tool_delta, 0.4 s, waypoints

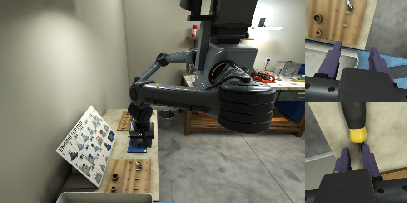R -105 746 1261, 6 100 -1, -12 0 -99, 24. L -41 480 512, 1 97 25, 100 -1 2, 52. Base. Camera 772, 0 46 89, 100 0 0

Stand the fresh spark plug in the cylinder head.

R528525413492501545506 L519486599503489469482 B500500500
